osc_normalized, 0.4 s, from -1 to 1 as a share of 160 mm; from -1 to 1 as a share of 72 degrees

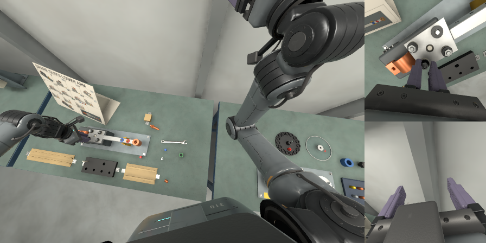R 538 -240 669, 99 0 -14, 0 -100 0, 94. L 446 491 152, -1 0 -100, -90 -44 1, 19. Base. Camera 211 -11 826, 30 -7 -95, -21 -98 0

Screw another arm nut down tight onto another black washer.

[0.000, 0.000, 0.000, 0.000, 0.000, 0.000, -1.00, 0.001, 0.002, 0.000, 0.006, -0.002, 0.688, 0.60, 0.000, 0.000, 0.000]
